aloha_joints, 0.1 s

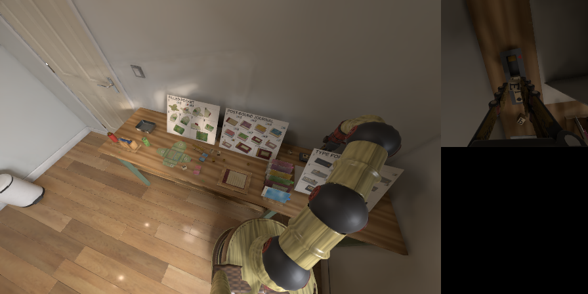R joints 40 41 25 62 2 47 -104, 605 -475 94, 7 -3 -100, -89 45 -8, 29. Torso joints 265. Base. Camera 52 185 928, 58 1 -81, 1 -100 0
[0.701, 0.712, 0.443, 1.083, 0.033, 0.823, -1.820, 0.22, 0.265, 0.000, 0.000, 0.000]

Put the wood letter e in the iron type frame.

[0.730, 0.746, 0.445, 1.060, 0.053, 0.800, -2.002, 0.19, 0.265, 0.000, 0.000, -0.001]
